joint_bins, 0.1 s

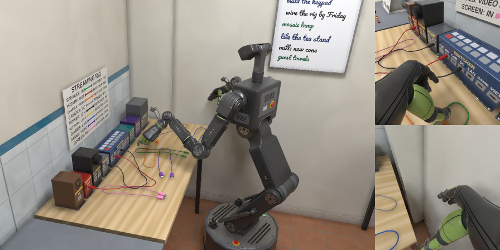R joints 19 17 4 127 29 -100 41, 468 -215 980, 13 46 -88, 95 -30 -2, 96, tips 15 -12 123, 21 106 124, 4 106 125, -13 107 122, -28 104 102. L joints 12 27 3 105 -17 -95 106, 484 480 892, 55 13 -83, 23 -97 0, 38, tips 15 -9 124, 15 -80 125, 7 -44 75, -10 -40 66, -22 -39 60. Torso joints 442. Base. Camera -856 1654 1826, 58 -70 -42, -75 -66 4

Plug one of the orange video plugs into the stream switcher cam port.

128 128 128 128 128 128 128 255 128 128 128 128 128 128 128 128 128 128 128 128 128 128 128 125 130 126 131 135 136 123 70 128 125 128 128 128 128 128 128 128 128 128 128 128 128 128 128 128 128 128
